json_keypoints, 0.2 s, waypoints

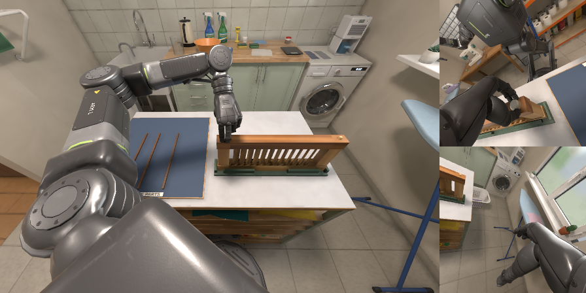R 317 -439 1193, 0 0 -100, 100 0 0, 96, tips 15 -12 123, 21 106 124, 4 106 125, -13 107 122, -28 104 102. L 359 249 1057, 2 -3 -100, 68 73 -1, 18, tips 14 -30 124, 23 -62 125, 7 -63 125, -10 -43 56, -22 -42 51. Base. Head 36 48. Camera 64 45 1412, 53 39 -75, 59 -81 -1
{"right": {"points": [316.7, -439.3, 1312.8, 258.7, -439.1, 1192.8, 374.7, -439.1, 1192.7], "thumb": [15.0, -12.1, 123.1], "index": [21.1, 105.7, 124.2], "middle": [4.0, 106.3, 125.3], "ring": [-12.5, 106.7, 121.6], "little": [-28.1, 104.4, 102.2]}, "left": {"points": [357.5, 252.9, 1176.8, 372.4, 263.1, 1056.7, 346.6, 235.6, 1057.1], "thumb": [14.5, -29.6, 124.1], "index": [23.4, -61.8, 125.4], "middle": [6.6, -62.8, 125.2], "ring": [-10.3, -43.0, 56.0], "little": [-21.9, -42.0, 51.3]}, "base": [0.0, 0.0, 0.000], "head": [0.627, 0.837]}

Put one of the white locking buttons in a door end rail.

{"right": {"points": [317.0, -439.3, 1312.8, 258.9, -439.1, 1192.8, 374.9, -439.1, 1192.7], "thumb": [14.9, -12.0, 123.1]}, "left": {"points": [358.3, 252.7, 1176.4, 373.4, 263.3, 1056.3, 347.0, 235.1, 1056.7], "thumb": [14.5, -28.5, 124.1], "index": [23.4, -62.8, 125.4], "middle": [6.5, -63.8, 125.2], "ring": [-10.6, -42.6, 55.6], "little": [-21.5, -42.0, 51.2]}, "base": [0.1, 0.0, 0.000], "head": [0.629, 0.837]}
